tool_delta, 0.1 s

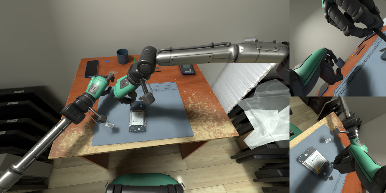R -63 412 288, 14 97 21, -98 17 -12, 0, tips 15 36 125, 21 47 122, 4 51 123, -9 33 67, -19 34 62. L -161 436 407, 24 63 74, -37 76 -53, 11, tips 17 -29 106, 18 -65 108, 7 -44 74, -10 -40 66, -21 -39 60. Base. Head 0 44. Camera 1258, 0 80 60, 100 0 0

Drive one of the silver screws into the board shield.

R499502500504504521500t499505499i500499499m500498500r500499501l501500500 L500500500500500500501t500501500i500500500m500500500r500500500l500500500 B500500500 E500500
